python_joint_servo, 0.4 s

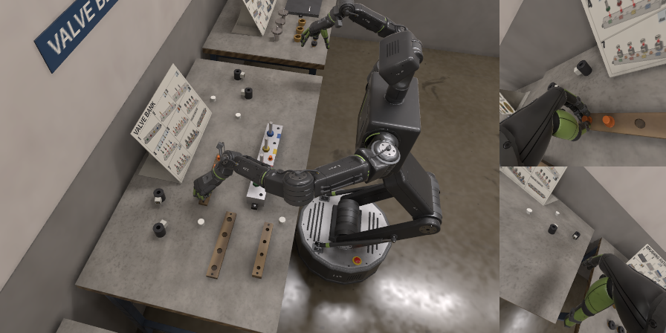R joints 106 105 -76 118 -88 82 -167, 335 -472 218, -1 -1 -100, 100 0 -1, 96, tips 15 -12 123, 23 106 124, 6 106 125, -10 40 66, -21 39 60. L joints 100 42 -119 78 60 -57 82, 638 336 33, 4 3 -100, -86 -51 -5, 5, tips 15 -37 124, 24 -57 125, 6 -57 125, -10 -41 62, -21 -40 56. Torso joints 349. Base. Camera 281 1034 1212, 15 -59 -80, -97 -24 -1
right.servo_j([1.845, 1.833, -1.321, 2.051, -1.541, 1.439, -2.917])
right.gripper.move(0.096)
right.move_thumb(0.015, -0.012, 0.123)
right.move_index(0.023, 0.106, 0.124)
right.move_middle(0.006, 0.106, 0.125)
right.move_ring(-0.010, 0.040, 0.066)
right.move_little(-0.021, 0.039, 0.060)
left.servo_j([1.738, 0.734, -2.072, 1.354, 1.043, -1.000, 1.428])
left.gripper.move(0.005)
left.move_thumb(0.015, -0.037, 0.124)
left.move_index(0.024, -0.057, 0.125)
left.move_middle(0.006, -0.057, 0.125)
left.move_ring(-0.010, -0.041, 0.062)
left.move_little(-0.021, -0.040, 0.056)
torso.move(0.349)
base.move(0.000, 0.000, 0.000)

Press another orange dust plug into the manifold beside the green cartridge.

right.servo_j([1.845, 1.836, -1.322, 2.053, -1.540, 1.437, -2.917])
right.move_middle(0.005, 0.106, 0.125)
left.servo_j([1.806, 0.781, -2.066, 1.456, 1.052, -1.064, 1.429])
left.gripper.move(0.000)
left.move_thumb(0.016, -0.048, 0.120)
left.move_index(0.023, -0.052, 0.124)
left.move_middle(0.006, -0.050, 0.122)
left.move_ring(-0.010, -0.041, 0.059)
left.move_little(-0.021, -0.040, 0.053)
